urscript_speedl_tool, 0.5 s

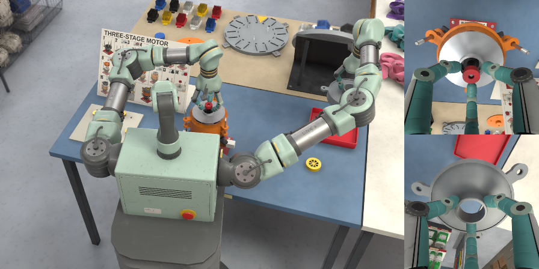R 515 1066 1200, 0 100 0, 91 0 -42, 43, tips 0 -30 145, 25 14 145, -26 14 145. L 20 1167 1227, 0 100 0, -95 0 -32, 38, tips 0 27 146, 24 -13 146, -23 -13 146. Base. Camera 2211, 0 74 68, 100 0 0

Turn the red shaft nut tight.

speedl(in_tool([0.000, 0.000, 0.000, 0.00, 0.00, 0.00]), a=5) # right
rq_move(204) # right
set_thumb([0.000, 0.000, -0.002]) # right
set_index([0.000, 0.000, 0.000]) # right
set_middle([0.000, 0.000, 0.000]) # right
speedl(in_tool([0.001, -0.001, 0.000, 0.00, 0.00, 0.05]), a=5) # left
rq_move(219) # left
set_thumb([0.000, -0.019, -0.007]) # left
set_index([-0.025, 0.015, -0.010]) # left
set_middle([0.025, 0.013, -0.010]) # left
set_base([0.000, 0.000, 0.000])
